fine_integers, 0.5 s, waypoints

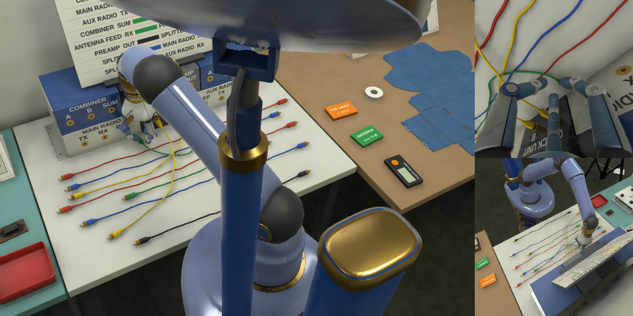R 604 86 46, 3 0 -100, 97 26 3, 25, tips 0 -20 146, 18 10 147, -18 10 146. Base. Camera -390 350 1024, 59 -34 -73, -49 -87 2
60415,8603,4630,19015,24692,271,2507,0,-2044,14644,1778,1034,14660,-1800,1001,14649,0,0,0

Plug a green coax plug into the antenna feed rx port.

60816,8602,2248,19016,24688,278,2494,0,-2010,14644,1796,1060,14685,-1802,985,14657,36,-48,-9
